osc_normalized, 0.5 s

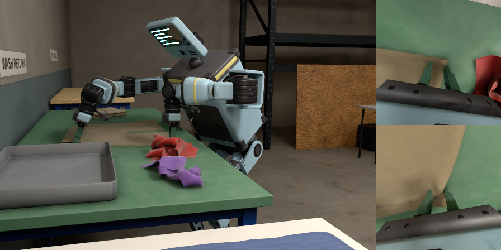R 739 -104 17, 29 -21 -94, 57 82 -1, 29. L 445 170 15, 1 -1 -100, 53 85 0, 29. Base. Camera 1428 1330 339, -67 -72 -17, -74 68 1

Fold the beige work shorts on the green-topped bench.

[-0.028, -0.039, -0.006, -0.003, 0.004, 0.001, 0.75, -0.022, -0.042, -0.017, -0.001, -0.006, 0.001, 0.74, 0.000, 0.000, 0.000]
